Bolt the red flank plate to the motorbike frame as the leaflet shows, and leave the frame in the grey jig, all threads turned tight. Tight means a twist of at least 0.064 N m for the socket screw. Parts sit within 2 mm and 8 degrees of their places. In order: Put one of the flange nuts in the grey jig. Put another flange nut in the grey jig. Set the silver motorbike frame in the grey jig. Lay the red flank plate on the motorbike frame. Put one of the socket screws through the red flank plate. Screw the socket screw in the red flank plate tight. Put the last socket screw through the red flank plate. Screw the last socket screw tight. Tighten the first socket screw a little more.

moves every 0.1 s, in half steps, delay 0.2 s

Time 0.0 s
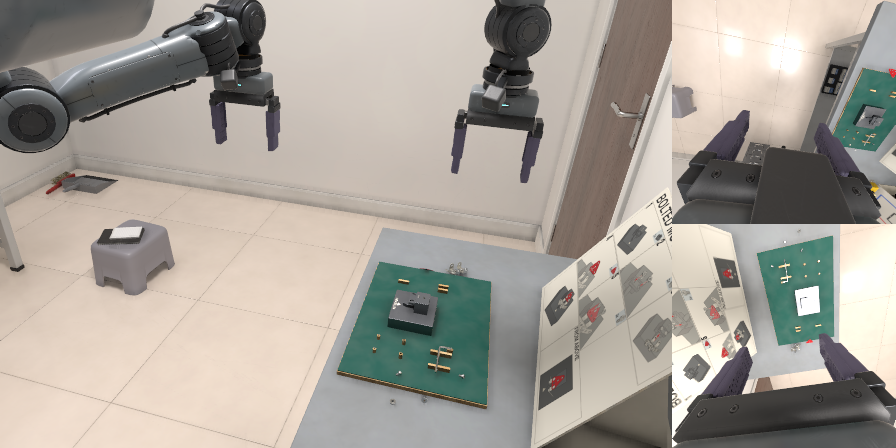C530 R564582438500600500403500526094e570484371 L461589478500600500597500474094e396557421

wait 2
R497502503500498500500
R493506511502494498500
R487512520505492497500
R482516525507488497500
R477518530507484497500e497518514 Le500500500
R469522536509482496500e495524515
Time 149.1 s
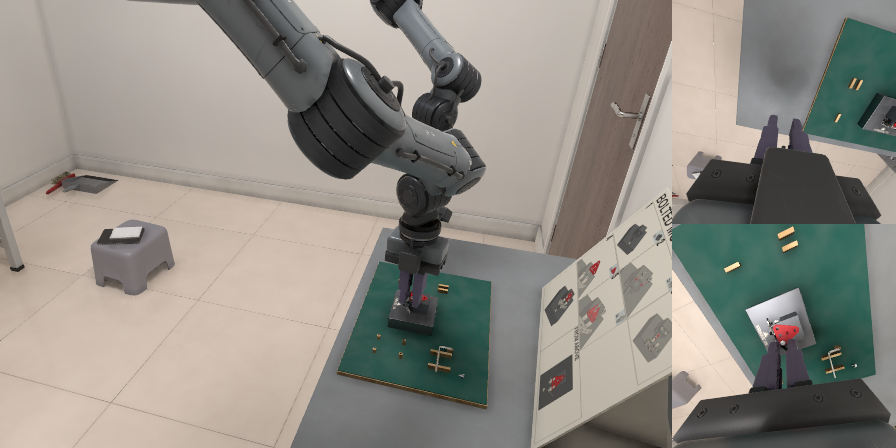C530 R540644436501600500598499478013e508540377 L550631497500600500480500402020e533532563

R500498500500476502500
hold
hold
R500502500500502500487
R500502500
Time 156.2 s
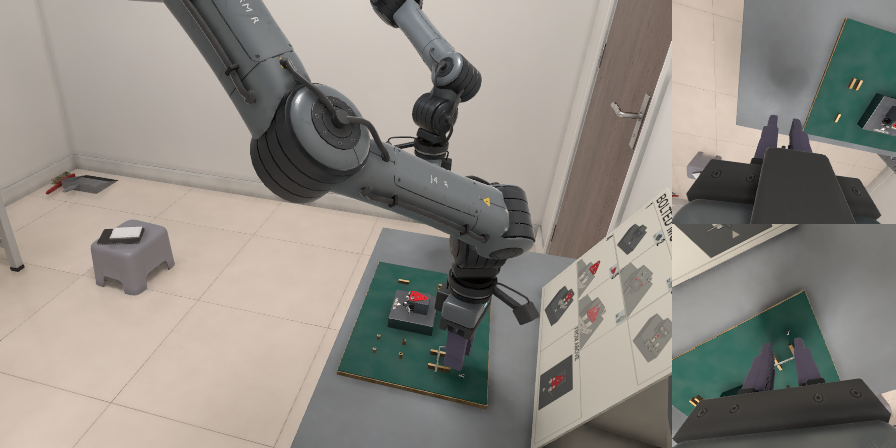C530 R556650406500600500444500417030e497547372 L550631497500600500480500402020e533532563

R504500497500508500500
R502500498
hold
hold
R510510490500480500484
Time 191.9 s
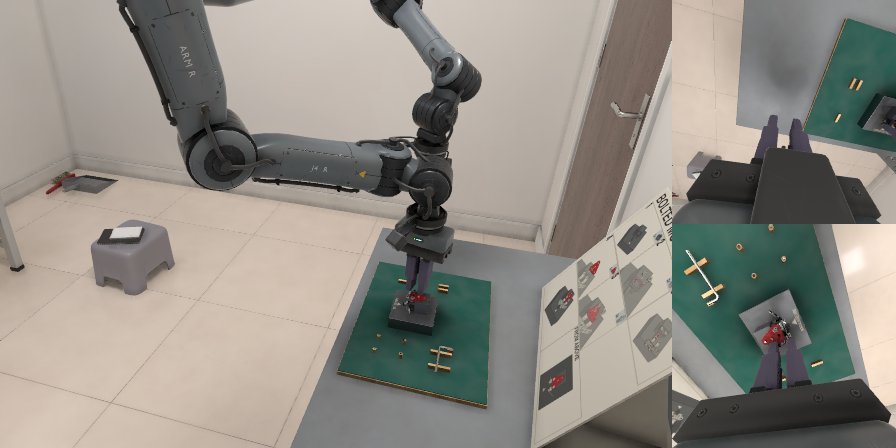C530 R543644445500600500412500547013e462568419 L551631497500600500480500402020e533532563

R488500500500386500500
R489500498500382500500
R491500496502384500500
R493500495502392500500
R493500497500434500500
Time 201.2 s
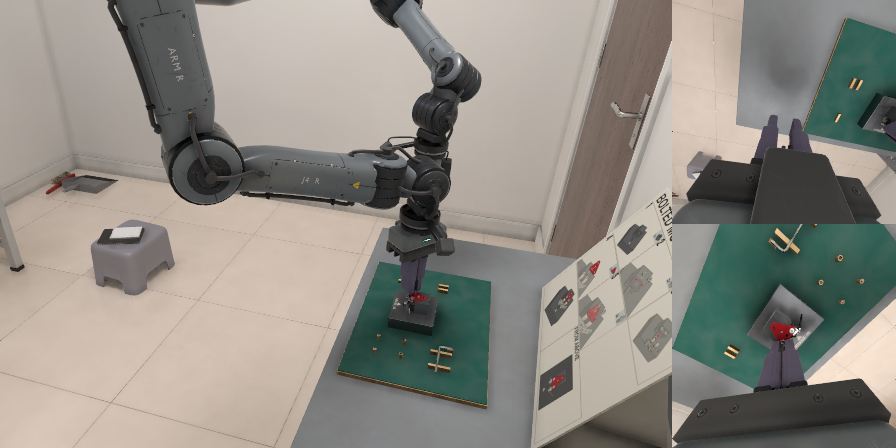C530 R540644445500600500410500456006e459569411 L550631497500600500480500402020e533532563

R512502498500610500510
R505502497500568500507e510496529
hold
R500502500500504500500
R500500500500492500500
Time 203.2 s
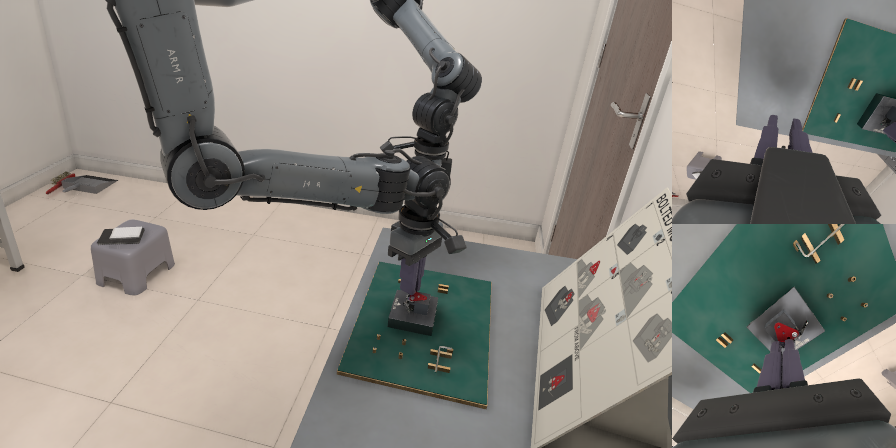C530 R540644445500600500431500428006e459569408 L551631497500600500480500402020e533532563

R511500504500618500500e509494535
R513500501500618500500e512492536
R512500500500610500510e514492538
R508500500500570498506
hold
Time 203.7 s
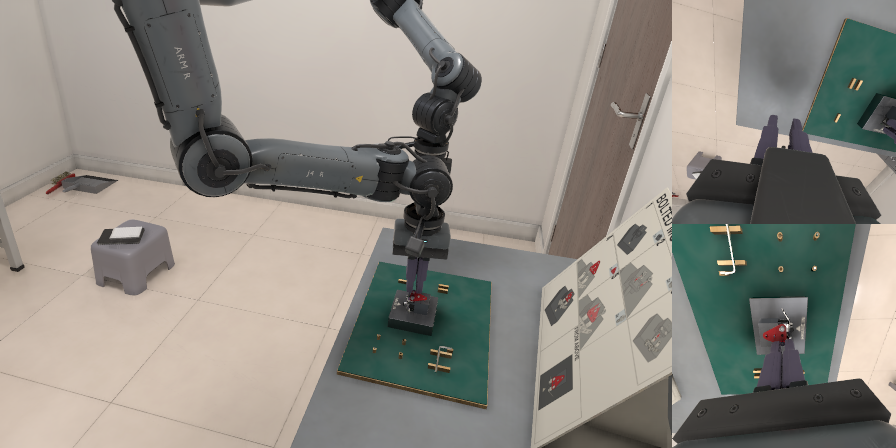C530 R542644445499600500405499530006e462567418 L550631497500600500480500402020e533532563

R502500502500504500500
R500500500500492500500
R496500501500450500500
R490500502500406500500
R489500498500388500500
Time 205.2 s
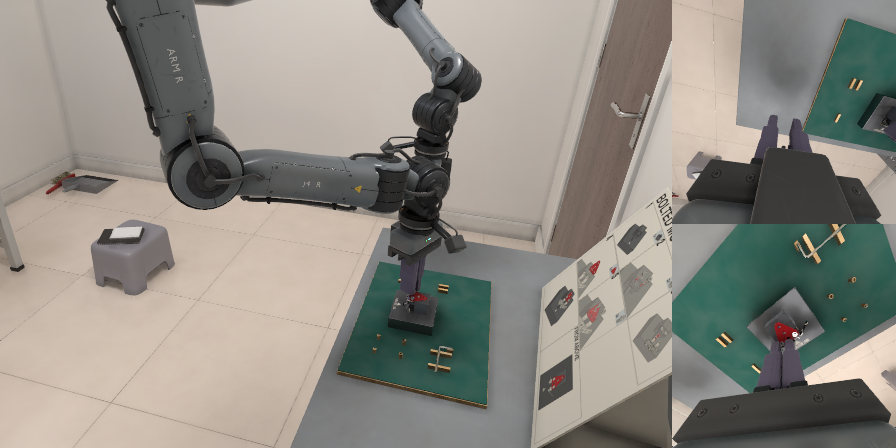C530 R540644445500600500433500426006e459569407 L551631497500600500480500402020e533532563

R507500507500594500500e500498531
R509500506502614500500
R511500504502618500500
R511500502500618500500
R510500500500610500510
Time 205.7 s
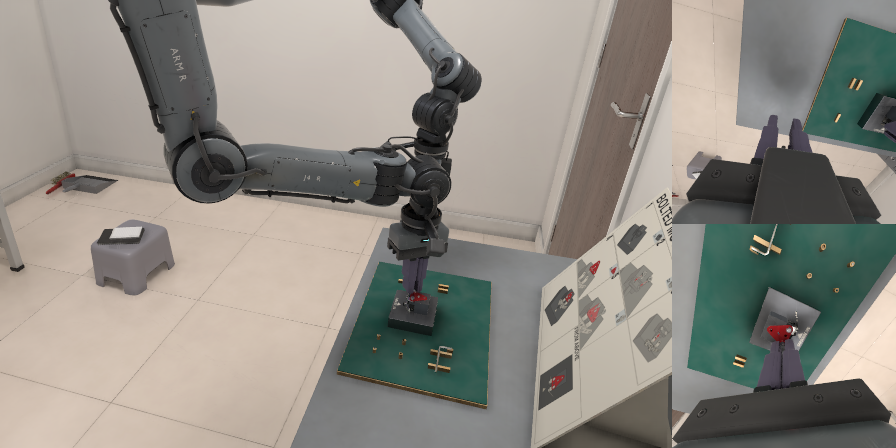C530 R541644445500600500403500477006e459569412 L551631497500600500480500402020e533532563

R508500498500568500507
hold
R502500502
hold
hold
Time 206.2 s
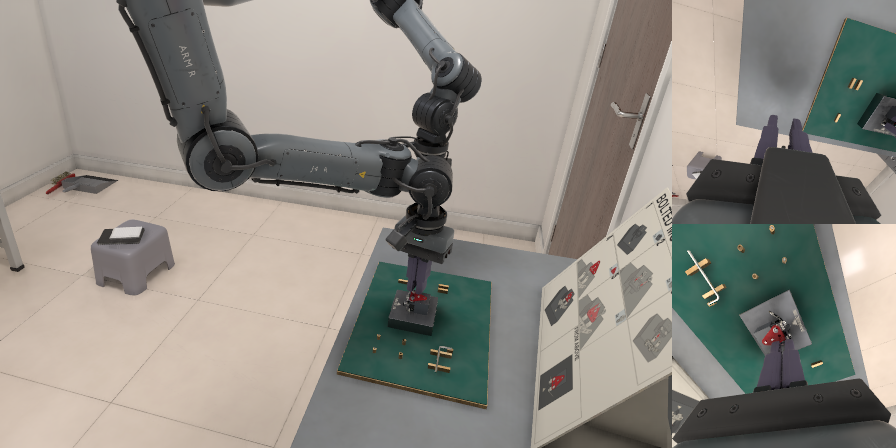C530 R543644445500600500413500549006e462567419 L550631497500600500480500402020e533532563

R498500498500492500500
R496500501500452500500
R492500502500406500500
R488500500500386500500
R487500499502384500500
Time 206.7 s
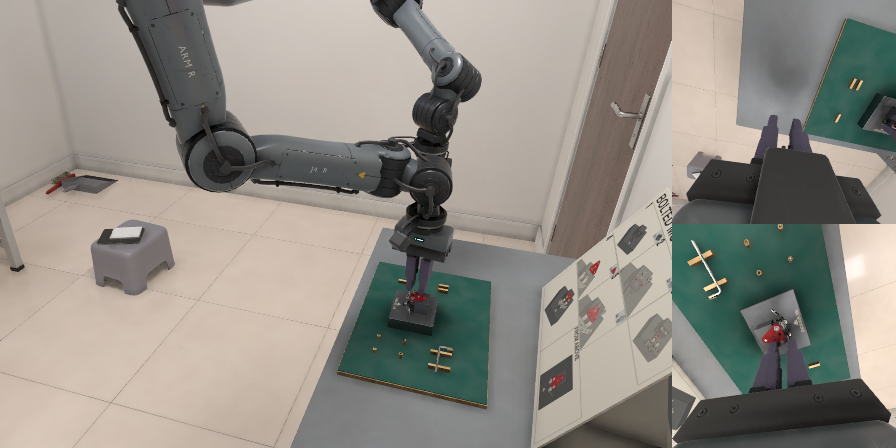C530 R543644446500600500406500535013e461568417 L551631497500600500480500402020e533532563

R491500496502384500500
R493500493500392500500
R495500497500434500500
hold
hold
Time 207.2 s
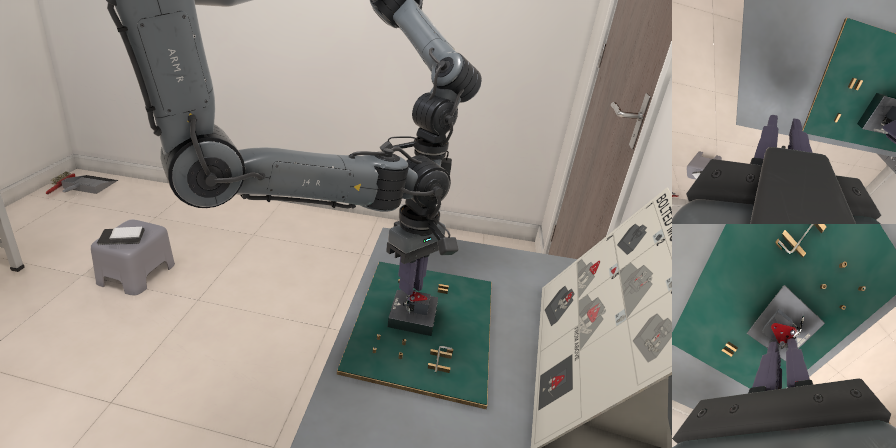C530 R540644445500600500426500433013e459569408 L550631497500600500480500402020e533532563

R500500500500500502500
hold
hold
R500500500500502500487
hold
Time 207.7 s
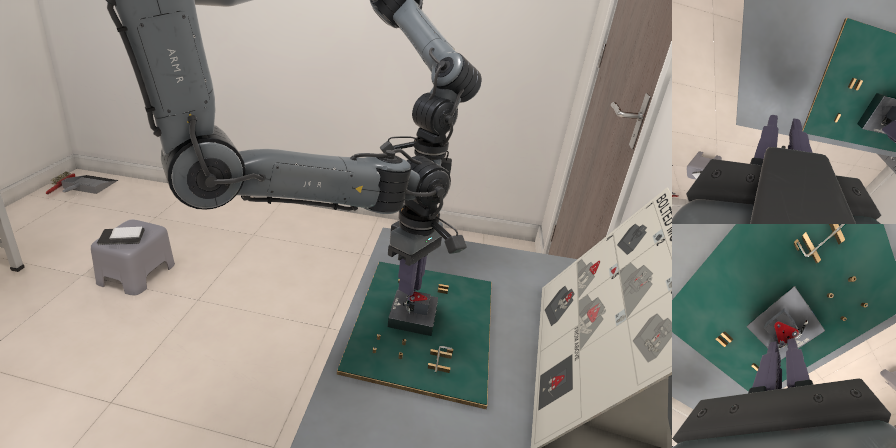C530 R539644445500600500433500426013e459569407 L551631497500600500480500402020e533532563

hold
hold
hold
hold
R500502500500508500500
R503502504500548500500e495500517
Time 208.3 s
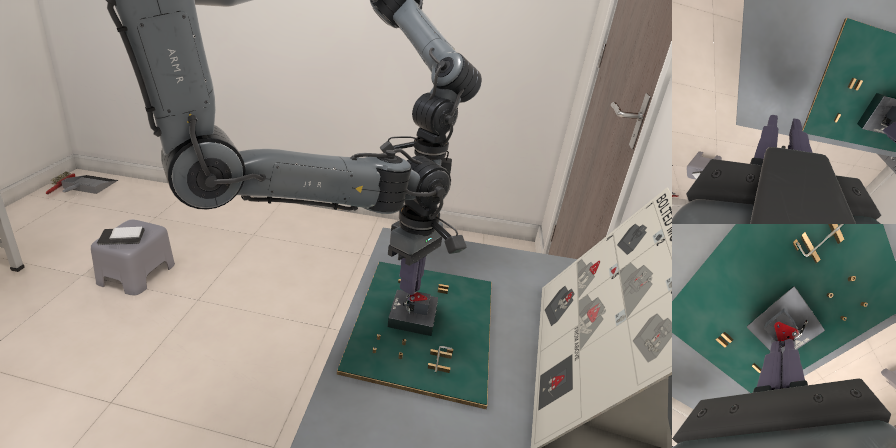C530 R539644445500600500432500427006e459569407 L551631497500600500480500402020e533532563

R507500505500594500500
R509500504500614498500
R511502502500616498500
R512500500500618500500
R510500498500610500510e515490542
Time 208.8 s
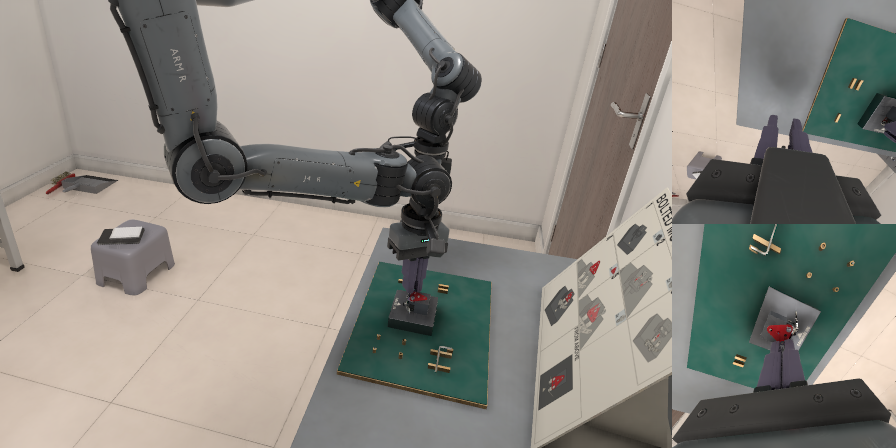C530 R541644445500600500403500476006e459569412 L551631497500600500480500402020e533532563

R506500499500568500507e510492531
hold
R500500500500502500500
R500500500500492500500
R496500503500450500500
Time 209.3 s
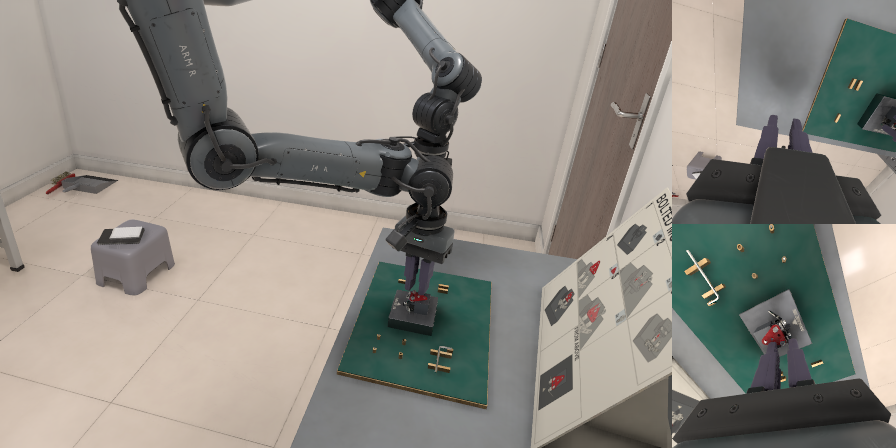C530 R543644445500600500413500549016e462567419 L551631497500600500480500402020e533532563

R493500504500406500500
R487502499500386500500
R489500498502382500500
R491500496502384500500
R491500494500392500487
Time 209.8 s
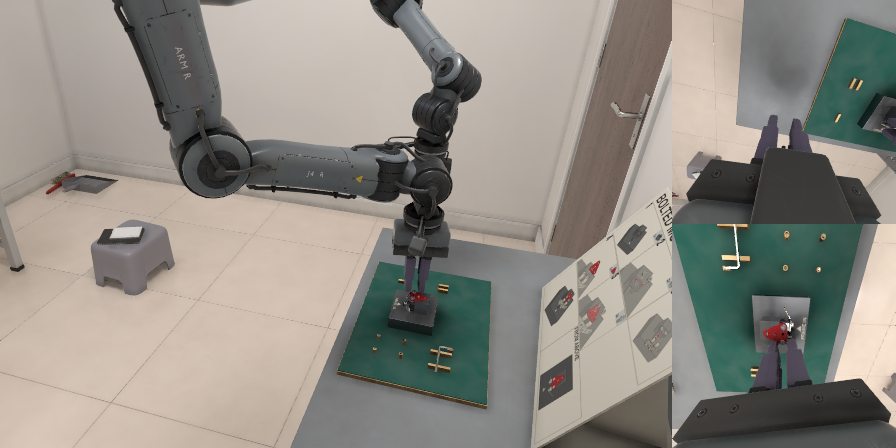C530 R541644446500600499400500492013e460568413 L550631497500600500480500402020e533532563

R495500495500434500500
R498500500500478500500
hold
hold
hold
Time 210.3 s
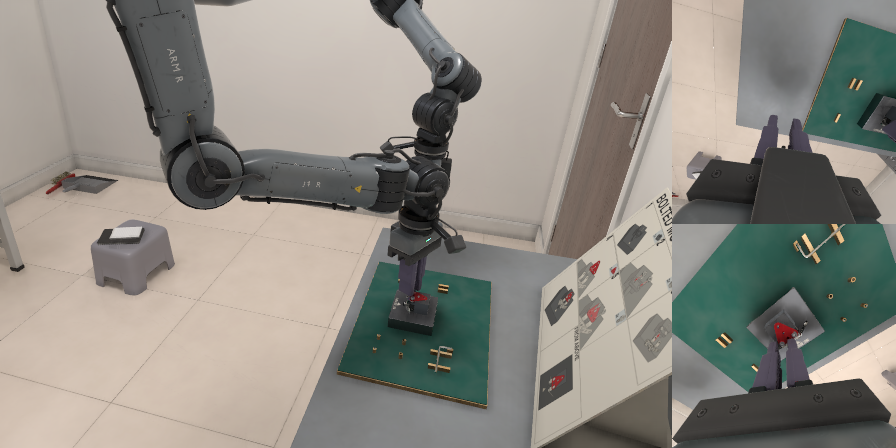C530 R539644445500600500433500426013e459569407 L551631497500600500480500402020e533532563

R502500500502508500500
R505500503502550500500
R509500504500594500500
R511500504498614500500e507496535
R513500501500616500500
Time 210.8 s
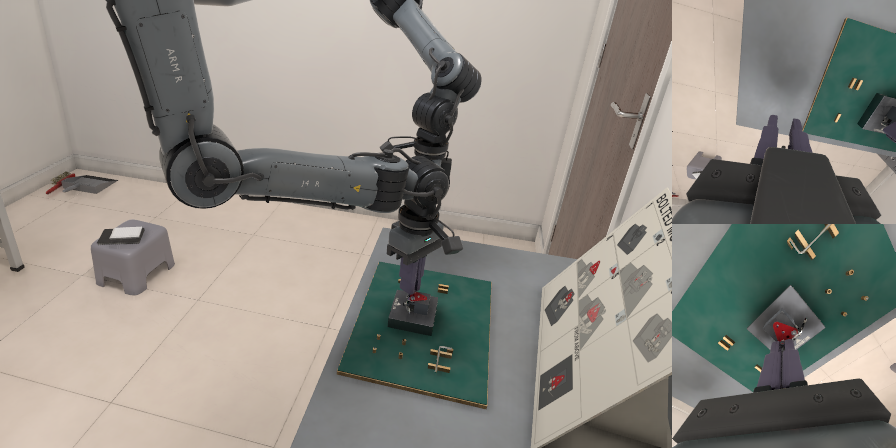C530 R540644445500600501421501438006e459569409 L550631497500600500480500402020e533532563

R512500500500616500500
R510500498500610500510
R505500497500568500507
R502500500500522500500
hold
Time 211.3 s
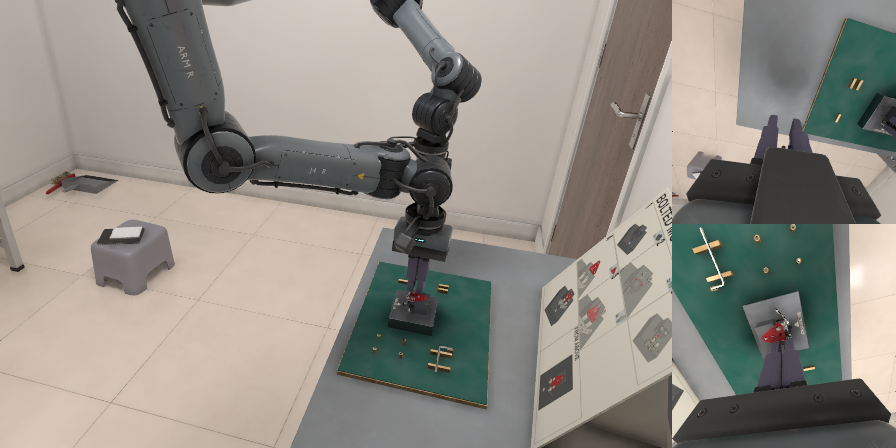C530 R543644445500600500411500546006e462567419 L551631497500600500480500402020e533532563

R500500500
hold
R500500500500490500500
R496500501500450500500
R492500502500406500500
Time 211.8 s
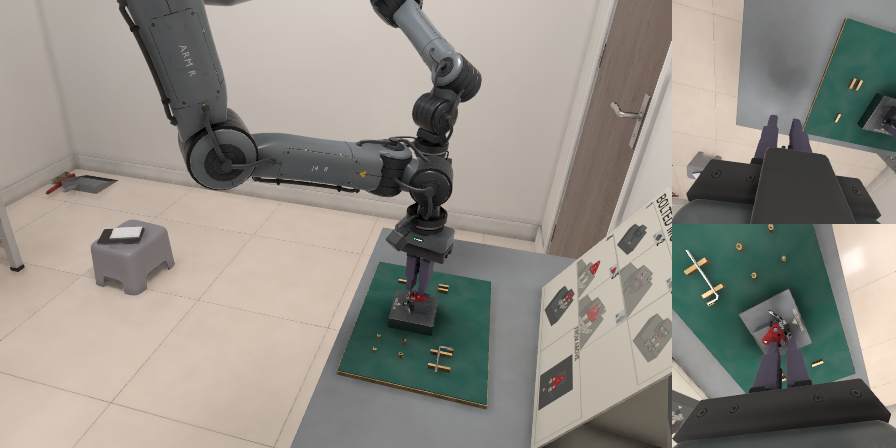C530 R543644445500600500413500550013e462567419 L551631497500600500480500402020e533532563

R487500499500386500500
R487500499500384500500
R489500498502384500500
R491500496502392500487
R495500495500434500500
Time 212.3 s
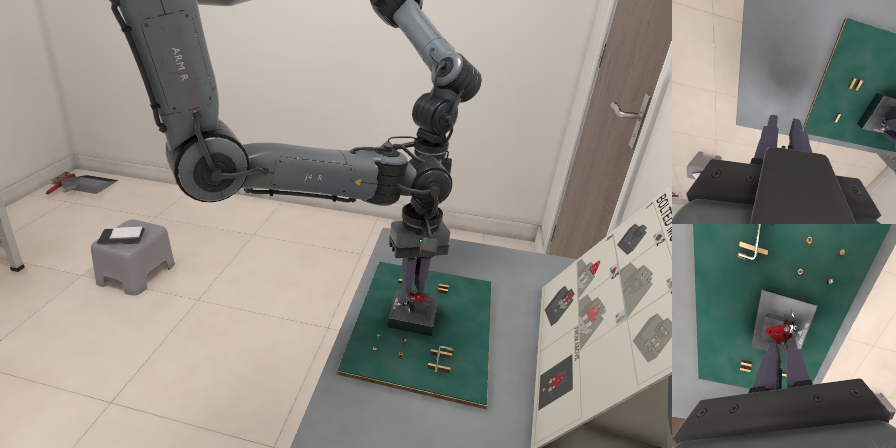C530 R540644445500600499409500459013e459569409 L550631497500600500480500402020e533532563

R500500498500478500500
R500500502
hold
hold
R500500502500510500500
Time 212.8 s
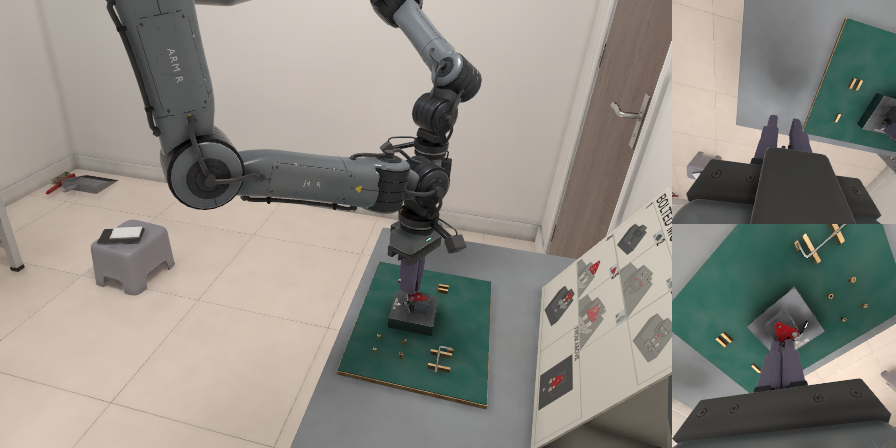C530 R539644445500600500433500426006e459569407 L551631497500600500480500402020e533532563

R505500503500550500500
R507500507500594500500e501498533
R511500506500614500500e504498538
R511500504500616500500e507496535
R512500500500618500500
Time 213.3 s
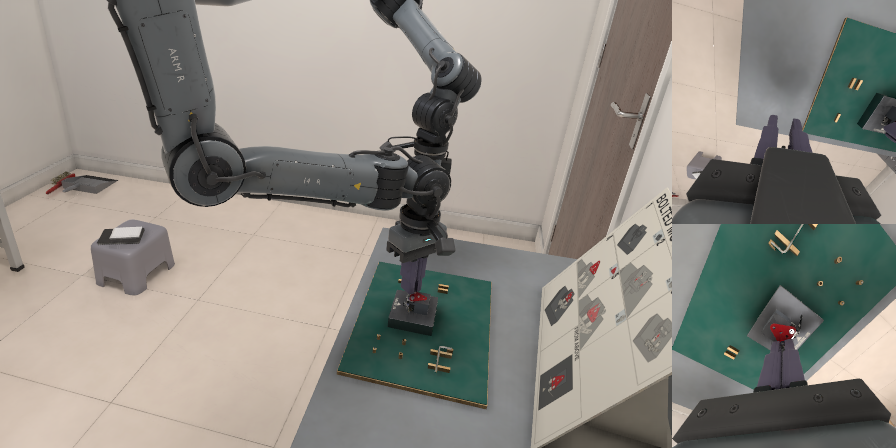C530 R540644445500600500410500456006e459569411 L550631497500600500480500402020e533532563

R512500498500610498510
R508500498500568498507
hold
R502500500500504500500
R500500500500492500500
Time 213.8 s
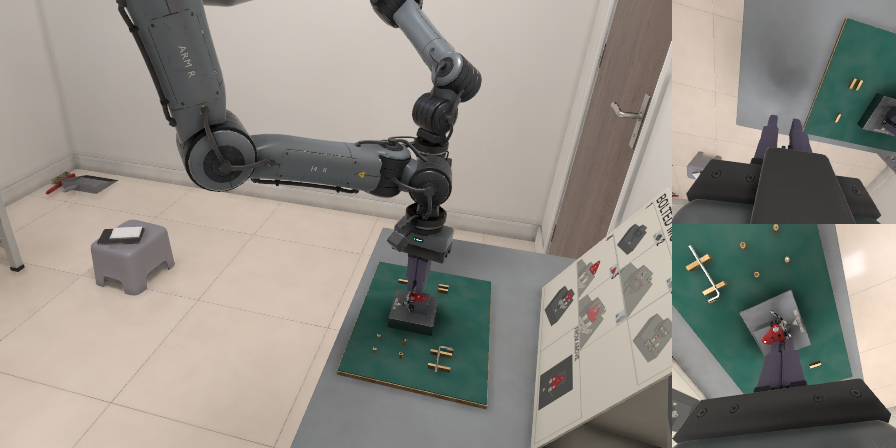C530 R543644445500600500412500548011e462567419 L551631497500600500480500402020e533532563

R496500501500450500500
R490500502500406500500
R487500499500386500500
R489500498500384500500
R491500496500384500500
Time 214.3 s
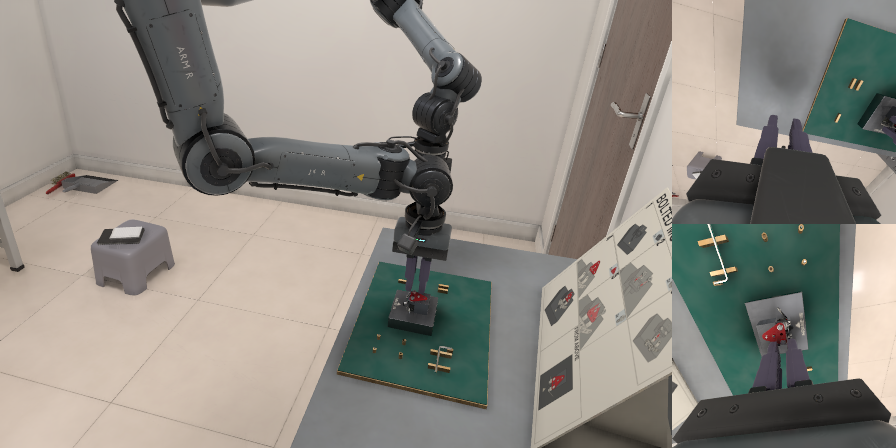C530 R542644446500600500401500514013e461568415 L551631497500600500480500402020e533532563

R491500496502392500500
R495500495502434502500
R498500498500478502500
R500500502
hold
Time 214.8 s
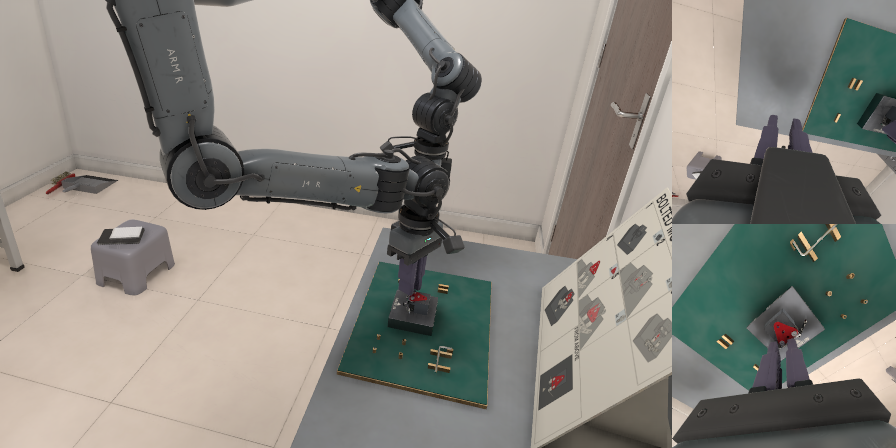C530 R539644444500600500432500426013e459569407 L550631497500600500480500402020e533532563

R500500500500502500487
R500500500
R500502500
hold
hold
hold
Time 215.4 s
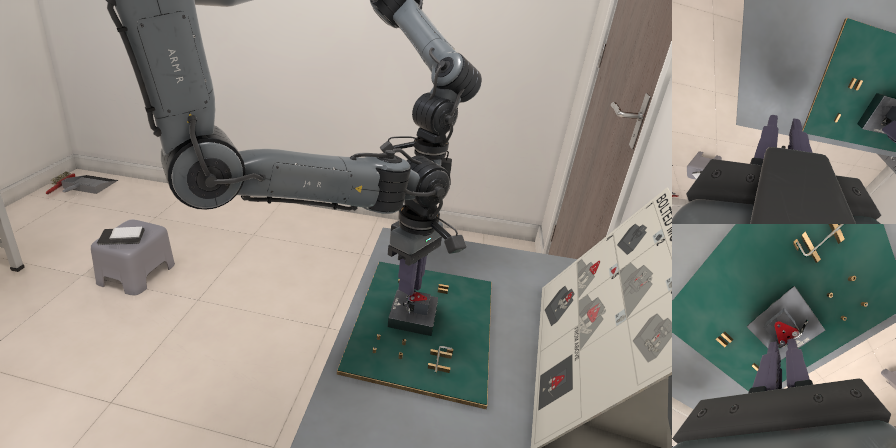C530 R539644445500600500432500427013e459569407 L551631497500600500480500402020e533532563

R500500500500508500500
R505500503500548500500
R507500505500594500500e500498529
R511500504500614500500
R511500502500616498500
